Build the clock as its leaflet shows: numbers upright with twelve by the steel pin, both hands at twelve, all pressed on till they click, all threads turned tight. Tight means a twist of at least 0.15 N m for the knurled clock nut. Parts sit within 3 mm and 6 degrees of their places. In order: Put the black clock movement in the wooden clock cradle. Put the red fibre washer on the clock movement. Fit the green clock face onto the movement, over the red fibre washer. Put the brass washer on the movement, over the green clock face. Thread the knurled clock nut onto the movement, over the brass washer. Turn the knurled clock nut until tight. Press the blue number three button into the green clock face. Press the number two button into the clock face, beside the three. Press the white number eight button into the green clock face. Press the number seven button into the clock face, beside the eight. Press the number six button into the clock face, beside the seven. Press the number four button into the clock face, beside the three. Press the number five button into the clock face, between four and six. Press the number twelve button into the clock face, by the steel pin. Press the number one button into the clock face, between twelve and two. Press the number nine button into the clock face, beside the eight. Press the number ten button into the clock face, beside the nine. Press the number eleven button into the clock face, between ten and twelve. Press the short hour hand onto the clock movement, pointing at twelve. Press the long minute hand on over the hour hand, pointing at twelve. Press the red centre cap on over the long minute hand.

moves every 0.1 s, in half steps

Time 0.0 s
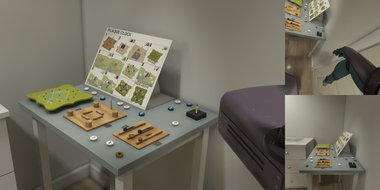C523 R607559428500600500484500599096t515488623i521606624m504606625r487607622l472604602e581433369

hold
B500503499
B500509495
B499518489
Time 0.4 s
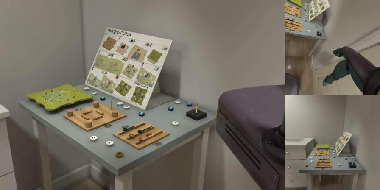C523 R606559427500600500485500599096t515488623i521606624m504606625r487607622l472604602e580433369

B499528483
B499537478
B499545474
B499552470
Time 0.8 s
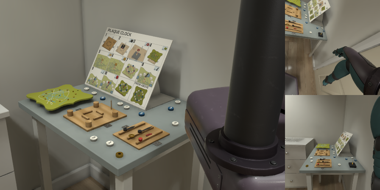C523 R595559422500600500491500600096t515488623i521606624m504606625r487607622l472604602e567433366

B500558466
R498500500 B500563462
B500567460
B500570459
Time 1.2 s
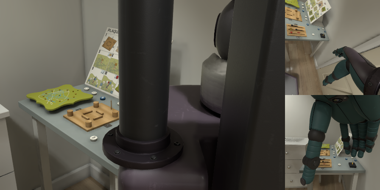C523 R580559417500600500501500600096t515488623i521606624m504606625r487607622l472604602e544433364

B500571459
B500571458
B500570459
B499567460
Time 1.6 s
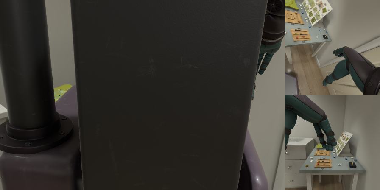C523 R558559412500600500513500599096t515488623i521606624m504606625r487607622l472604602e517433364

B499563462
B499559465
B500553469
B500546473
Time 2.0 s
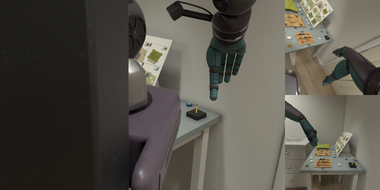C523 R540559410500600500524500597096t515488623i521606624m504606625r487607622l472604602e494433366

B499538478
B499529483
B499520488
B500511493
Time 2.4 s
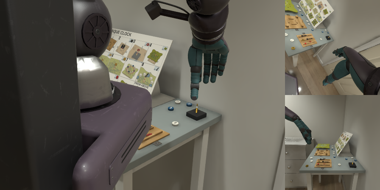C523 R531559410500600500529500596096t515488623i521606624m504606625r487607622l472604602e483433369

B501506496
B503509494
B505520488
B508533481
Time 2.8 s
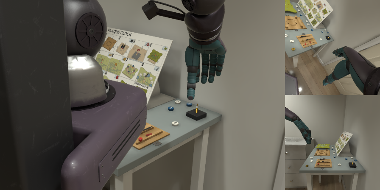C523 R529559411500600500532500595096t515488623i521606624m504606625r487607622l472604602e479433371

B511543475
B514551470
B516557465
B518562462
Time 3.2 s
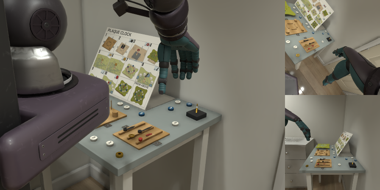C523 R514559418500600500540500591096t515488623i521606624m504606625r487607622l472604602e463433382

B518565461
B518565461
B518564461
B518561463
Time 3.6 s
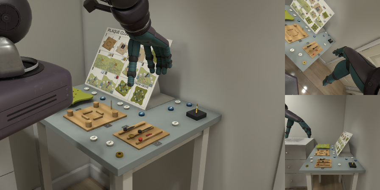C523 R499559429500600500551500586096t515488623i521606624m504606625r487607622l472604602e444433398

B516555466
B513548471
B510539476
B508530482
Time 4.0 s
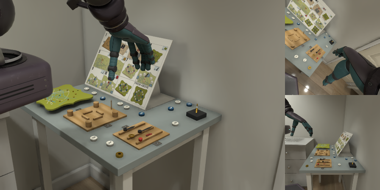C523 R488559438500600500558500582096t515488623i521606624m504606625r487607622l472604602e431433412

B505519489
B502508495
hold
hold
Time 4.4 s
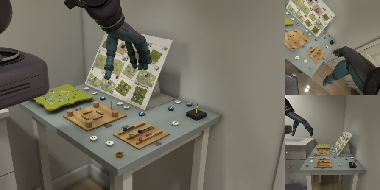C523 R487559439500600500559500581096t515488623i521606624m504606625r487607622l472604602e428433416

hold
hold
hold
hold
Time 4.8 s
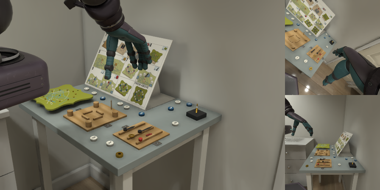C523 R487559439500600500559500581096t515488623i521606624m504606625r487607622l472604602e428433416

hold
hold
R499508498e500508500
R499522498e500522500
R499540498e503540501
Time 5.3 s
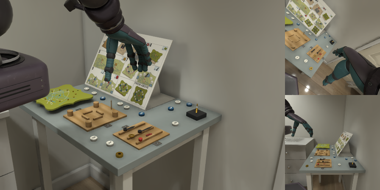C523 R487561439500600500559500581096t515488623i521606624m504606625r487607622l472604602e428434416

R500556500e510550506
R500564500e514556508
R500562500e513556507
R499556498e506554503
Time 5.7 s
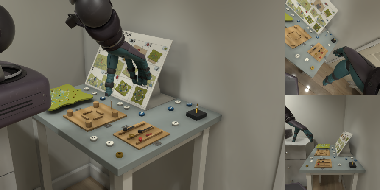C523 R487572439500600500559500581096t515488623i521606624m504606625r487607622l472604602e430443417

R499552498e500552500
R499552498e499552498
R500550500e496554497
R502552499e499554498
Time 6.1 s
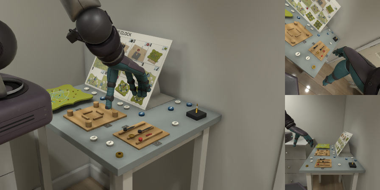C523 R487579439500600500559500581096t515488623i521606624m504606625r487607622l472604602e430452417

R502548499e494554497
R499538498e484548491
Re482530492
hold
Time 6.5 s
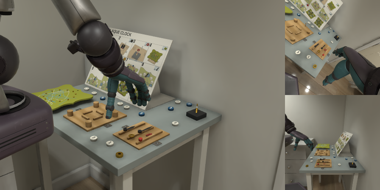C523 R487586439500600500559500581096t515488623i521606624m504606625r487607622l472604602e428460416

hold
hold
R503492501
R505482504500498500500t500505501i500495501m500494500r500494500l500496502
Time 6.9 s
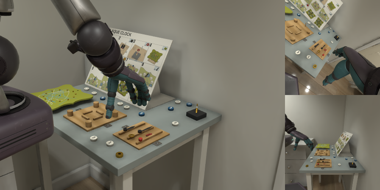C523 R487586439500600500559500581096t515488623i521605624m504606625r487606622l472604602e427460416

R517476518501492497500t500512501i500488501m500488500r500488500l500491505
R532478537501484497500t500512501i500486501m500488500r500488500l500493504
R550484562500474496500t500512500i500489500m500488500r500488500l501494503
R565490581499466494500t500505500i500499500m500499500r500494500l501494502
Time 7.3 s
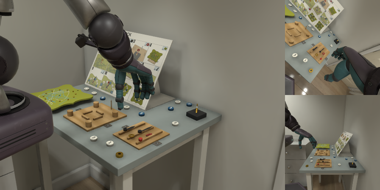C523 R493582446502600500550499586072t515503624i521589626m504591625r488591622l472595607e428460416

R576496593501460493500t500517500i500493500m500495500r500495500l500494502
R582498601501458493500t500506500i500498500m500498500r500498500
R586500604502458492500t501517499i500491500m500493500
R587500605502460492500t500494500i500501500m500498500
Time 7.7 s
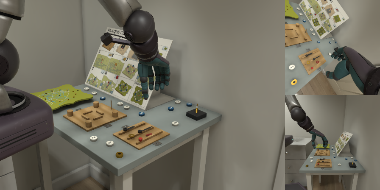C523 R507582462506600501528498596053t516517624i521584626m504587625r488588622l472590609e440464426

R585500606502460492500
R585500606502460492500
R587500605502460492500
R587498605502460492500
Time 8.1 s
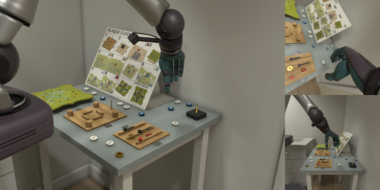C523 R522582481509600503505496600065t515507625i521587626m504587625r488588622l472590609e453472437

R586498604500460491500e573564551
R584500604500460491500
R586502604501460490500
R585508602502460492500
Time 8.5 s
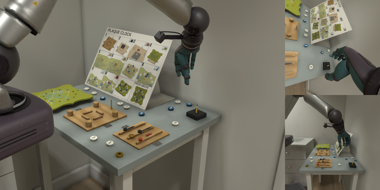C523 R536582498513599505481497598065t515507625i521587626m504587625r488588622l472590609e465483446

R578524594502458492500
R567546582502456492500
R549574560501454490500
R534594541501456490500
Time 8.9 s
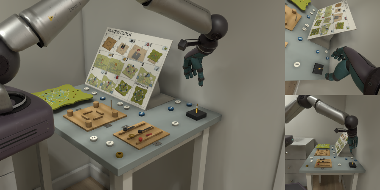C523 R547589511515598509460498592065t515507625i521587626m504587625r488588622l472590609e478502453

R518600520502462492500
R507598508502468492500
R501584502502474495500
R497570499502478495500
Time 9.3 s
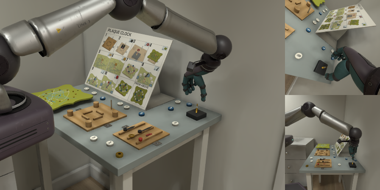C523 R549606514517598513441499581065t515507625i521587626m504587625r488588622l472590609e485518455

R499550498501484497500e519548497
R499534498501490497500
R499518498
hold
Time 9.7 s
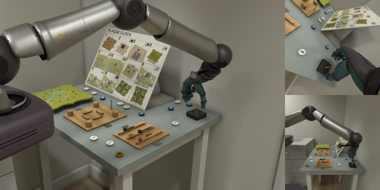C523 R549612514517597514436500577065t515507625i521587626m504587625r488588622l472590609e488524455

hold
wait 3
R497496499
R496496497
hold
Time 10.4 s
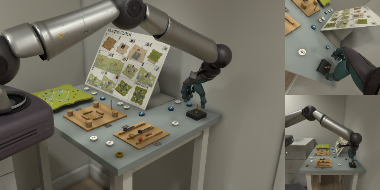C523 R549612514517597514436500577065t515507625i521587626m504587625r488588622l472590609e488524455

hold
R499498498
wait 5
R499510498
R499522498
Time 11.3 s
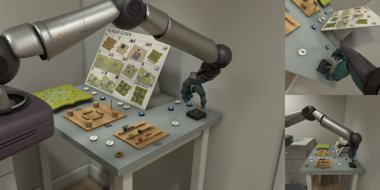C523 R549612514517597514436500577065t515507625i521587626m504587625r488588622l472590609e488524455

R501536497
R501540497
R501540497
R499538498
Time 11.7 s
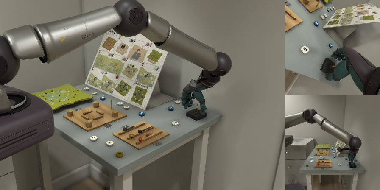C523 R550620513517597514436500577065t515507625i521587626m504587625r488588622l472590609e489529455

R499532498
R499526498t500504500i500497500m500495500r500495500l500494500
R499514498
Rt500504500i500496500m500495500r500495500l500495500
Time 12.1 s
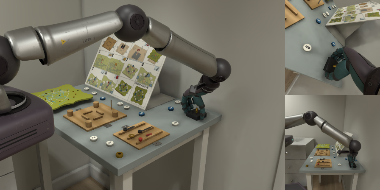C523 R550624513517597514436500577060t515510625i521585626m504583625r488584622l472584609e490532456

Rt500504500i500496500m500495500r500495500l500494500
Ri500496500m500495500r500495500l500494500
Rt500499500i500496500m500499500r500495500l500494500
Ri500495500r500495500l500494500
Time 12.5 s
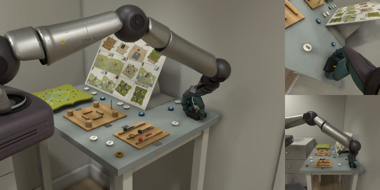C523 R550624513517597514436500577054t515511625i521580626m504580626r488579622l472577609e490532456

Ri500495500m500501500r500500499l500494500
Ri500498500r500501500l500494500
R497492499t500506500m500498500r500499500l500502500
R497482499t500511499i500497499m500496499r500499500
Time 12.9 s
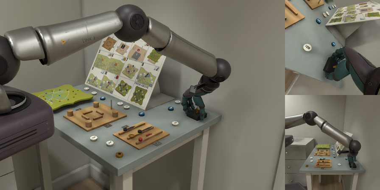C523 R550624513517597514436500577054t515510625i521579626m504579626r488578622l472573609e490532456

R490466499t501514499i500494499m500496499
R473448496t501511499i500493499r500498500
R445440496500498500500t500512499i500491499m500495499r500499500l500499500
R409448492r500499500e456388503
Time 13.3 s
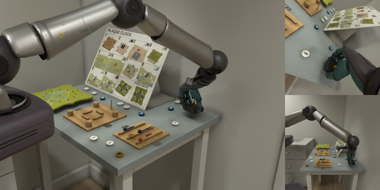C523 R545616513518597514436500577052t515512624i521578625m504579625r488577622l472575609e487523456

R381464490500496500500r500499500
R364480488500496500500
R357490489
R356496487498496501500
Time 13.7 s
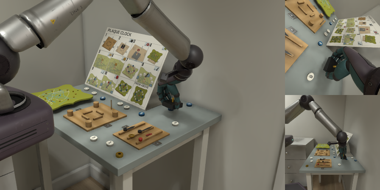C523 R526613512518597515435500576052t515512625i521578625m504579625r488576622l472574609e477505456

R356498487499496503500
R356500487499496503500
R356500487501496502500e452442487
R356498487500496500500e456446485
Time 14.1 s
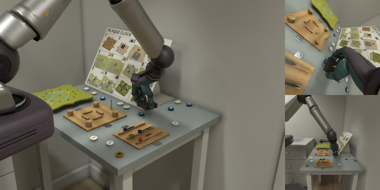C523 R502613510517597515433500574052t515512625i521578625m504578625r488576622l472574609e468493456

R358498486500496500500
R358498486500496500500
R358500486500496500500
R361498487498496501500
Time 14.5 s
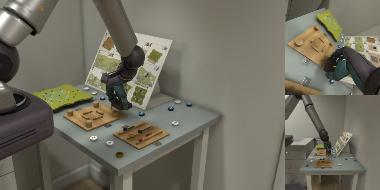C523 R475613508517597516432500573052t515512625i521578625m504578625r488576622l472574609e461485453

R370500487498496501500
R382504489
R401508490500496500500
R420514491
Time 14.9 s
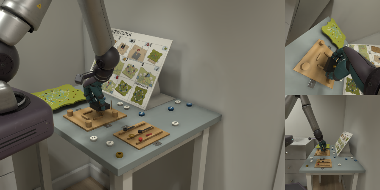C523 R458614507516597515430500572052t515512625i521578625m504578625r488576622l472574609e456481452

R442518493
R463520495501498502500
R481516494
R494510497
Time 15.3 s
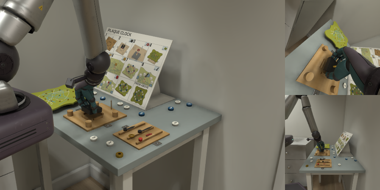C523 R450617506516597516429500571052t515512625i521578625m504578625r488576622l472574609e456482454

hold
R499500498
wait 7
R501498497
hold
hold
R501502497501502497500
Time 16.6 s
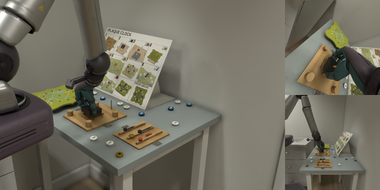C523 R450617506516597516429500571052t515512625i521578625m504578625r488576622l472574609e456483454

R501504497499502494500
R501508497501502493500
R501508497500502491500
R501510497
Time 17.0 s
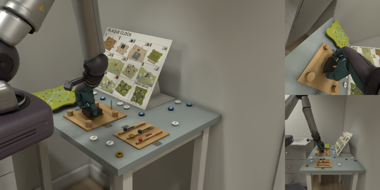C523 R450619506520597516430503572052t515512625i521578625m504578625r488576622l472574609e456483455

R501510497
R501512497
R501510497t501513499i499492499r500498500
Re510508501
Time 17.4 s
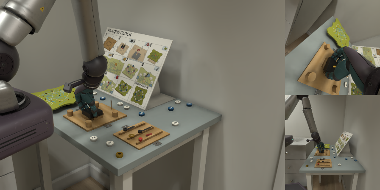C523 R450620506520597516430503572052t515511625i521578625m504578625r487576622l472574609e456484456

R501506497
hold
hold
R501500497
R501494497
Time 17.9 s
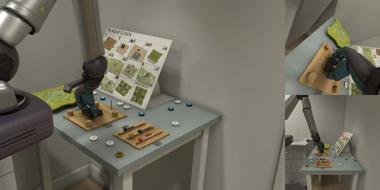C523 R450620506520597516430503572052t515511625i520577625m504578625r487576622l472574609e457484456

R501488497
R501484497
hold
hold
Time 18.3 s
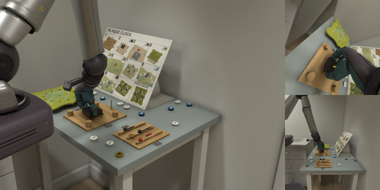C523 R451619506521597516431503572052t516511625i520578625m504578625r487575622l472574609e456483455

hold
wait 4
R499500498503498501500
R500502500505496502500
R500506500
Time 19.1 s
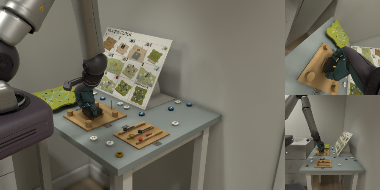C523 R450618506520597517430502571052t516511625i520578625m504578625r487575622l472574609e457483455

R500510500504496500500
R499514498
R499514498
hold
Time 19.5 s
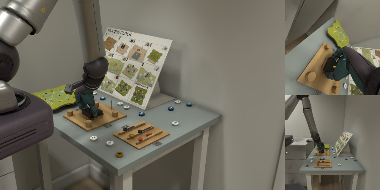C523 R450620506520596519429501570052t516511625i520577625m504578625r487575622l472574609e458485456

hold
hold
R501502497t499513499i500493500m500497500r500498499
R501498497t499510499i500495500m500498500r500499500
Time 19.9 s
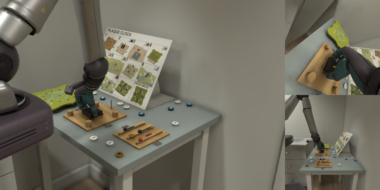C523 R450620506519596519429500570052t515511625i520577625m504578625r487574621l472574609e458485456

Rt500503500i500498500m500499500
Rt501499500i500501500m500501500r500502500l500501500
Rt501497500i500503500m500503500r500504500l500504500
Rt501495500i500505500m500505500r500506500l500506500
